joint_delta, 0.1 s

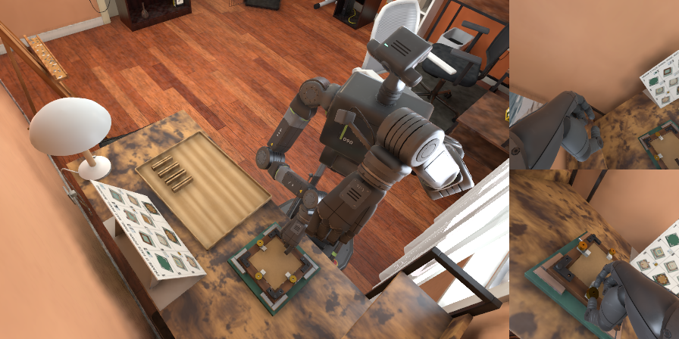R joints 25 13 -56 113 -5 -98 62, 393 -22 56, 0 0 -100, 99 -11 0, 11, tips 17 28 107, 18 64 108, 7 44 64, -10 42 57, -22 42 52. L joints 121 -1 -56 33 65 -98 18, 581 36 620, 0 0 -100, -97 25 0, 6, tips 17 -32 106, 18 -62 108, 6 -43 74, -10 -41 66, -22 -39 59. Torso joints 320. Base. Camera 893 36 1145, -52 -27 -81, -56 82 8

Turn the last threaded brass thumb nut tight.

R533593496523669663310504t500497501i500503500m500500500r500500500l500500500 L500500500500500500500499t500500501i500500500m500500500r500500500l500500500 B500500500
